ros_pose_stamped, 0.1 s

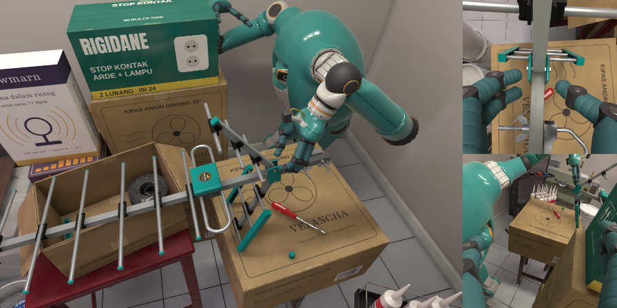R 330 -61 364, -25 93 -27, 91 32 26, 126, tips 0 -75 146, 12 74 147, -12 74 147. L 366 588 303, 48 5 -88, -1 -100 -6, 38, tips 0 27 144, 12 -28 145, -12 -28 145. Camera 611 1052 865, -16 -66 -73, -97 24 0
right_pose: {position: {x: 0.3303, y: -0.0608, z: 0.3644}, orientation: {x: -0.395, y: -0.691, z: -0.430, w: 0.426}}
right_gripper: {position: 0.1261}
right_thumb: {thumb_x: 0.0000, thumb_y: -0.0749, thumb_z: 0.1456}
right_index: {index_x: 0.0115, index_y: 0.0736, index_z: 0.1467}
right_middle: {middle_x: -0.0115, middle_y: 0.0736, middle_z: 0.1467}
left_pose: {position: {x: 0.3659, y: 0.5877, z: 0.3028}, orientation: {x: -0.968, y: 0.013, z: -0.247, w: 0.030}}
left_gripper: {position: 0.0381}
left_thumb: {thumb_x: 0.0000, thumb_y: 0.0269, thumb_z: 0.1440}
left_index: {index_x: 0.0115, index_y: -0.0283, index_z: 0.1454}
left_middle: {middle_x: -0.0115, middle_y: -0.0283, middle_z: 0.1454}

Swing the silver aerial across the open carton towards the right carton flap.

right_pose: {position: {x: 0.3303, y: -0.0609, z: 0.3645}, orientation: {x: -0.395, y: -0.691, z: -0.430, w: 0.426}}
left_pose: {position: {x: 0.3799, y: 0.5904, z: 0.2788}, orientation: {x: -0.968, y: 0.013, z: -0.249, w: 0.030}}
left_gripper: {position: 0.0371}
left_thumb: {thumb_x: 0.0000, thumb_y: 0.0329, thumb_z: 0.1450}
left_index: {index_x: 0.0115, index_y: -0.0313, index_z: 0.1464}
left_middle: {middle_x: -0.0115, middle_y: -0.0313, middle_z: 0.1464}
